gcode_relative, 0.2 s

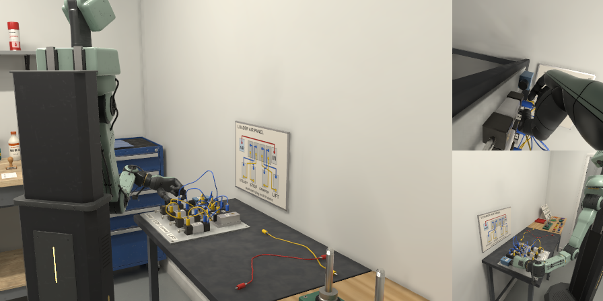R 596 -95 51, -38 -80 -47, 89 -45 6, 12, tips 22 34 128, 23 80 131, 8 52 86, -13 50 76. Base. Camera -1187 -768 651, 95 24 -19, 25 -97 0

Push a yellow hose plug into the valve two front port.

G91 G1 X0.0 Y0.0 Z0.0 A0.0 B0.0 C0.0 S12.6
M100 (middle) 0.0 0.1 1.2
M100 (ring) 0.0 -0.6 1.3
